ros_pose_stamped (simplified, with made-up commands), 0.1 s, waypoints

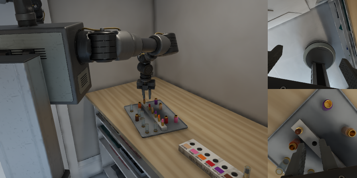R 583 -377 89, 17 -2 -99, -11 -99 0, 27. L 578 257 435, 0 0 -100, 0 -100 0, 110. Camera -713 -467 675, 92 12 -38, 11 -99 -5
right_pose: {position: {x: 0.5832, y: -0.3775, z: 0.0887}, orientation: {x: 0.995, y: -0.057, z: 0.085, w: 0.004}}
right_gripper: {position: 0.0266}
left_pose: {position: {x: 0.5784, y: 0.2574, z: 0.4346}, orientation: {x: -1.000, y: 0.000, z: 0.000, w: 0.000}}
left_gripper: {position: 0.1100}

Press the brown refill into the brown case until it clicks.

right_pose: {position: {x: 0.6105, y: -0.3558, z: 0.0898}, orientation: {x: 0.996, y: -0.009, z: 0.089, w: -0.001}}
left_pose: {position: {x: 0.5773, y: 0.2574, z: 0.4339}, orientation: {x: -1.000, y: -0.006, z: 0.000, w: 0.000}}
